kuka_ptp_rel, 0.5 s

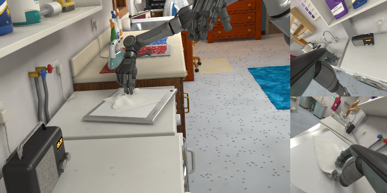R joints 4 63 36 118 -71 -99, 415 -802 41, 11 8 -99, 83 54 14, 24, tips 18 36 146, 28 78 149, 7 78 148, -12 48 76, -25 46 69. L joints 64 -17 90 -19 -115 17, 707 -49 422, 0 0 -100, -100 0 0, 114, tips 18 13 147, 25 -124 148, 5 -124 149, -15 -125 145, -33 -123 122. Torso joints 888. Camera 1425 542 563, -60 -74 -32, -75 65 -8

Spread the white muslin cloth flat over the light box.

R: PTP_REL {A1 -5.66, A2 1.64, A3 2.32, A4 5.89, A5 6.75, A6 4.03}
R: GRIP(38.8)
R: SET_thumb({thumb_x -0.3, thumb_y -11.0, thumb_z 1.7})
R: SET_index({index_x 0.0, index_y 5.1, index_z 1.2})
R: SET_middle({middle_x 0.0, middle_y 4.1, middle_z 1.2})
R: SET_ring({ring_x 0.1, ring_y -0.2, ring_z 5.0})
R: SET_little({little_x -0.8, little_y 0.0, little_z 2.8})
L: PTP_REL {A1 0.01, A2 0.05, A3 -0.14, A4 0.08, A5 0.09, A6 0.05}
